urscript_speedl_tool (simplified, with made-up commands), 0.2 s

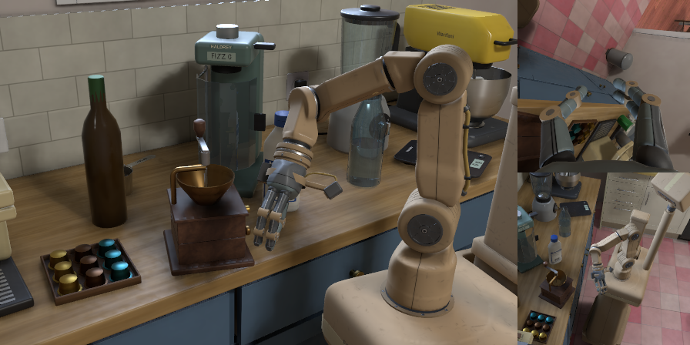R 23 449 754, -28 80 -54, -20 -60 -78, 34, tips 0 -30 122, 10 19 123, -10 19 123. Camera 611, 1 41 91, 100 -2 0

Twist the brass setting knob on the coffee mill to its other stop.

speedl(in_tool([-0.040, -0.102, -0.052, -0.55, -0.27, 0.58]), a=5)
rq_move(203)
set_thumb([0.000, 0.032, 0.000])
set_index([0.000, -0.010, 0.000])
set_middle([0.000, -0.010, 0.000])
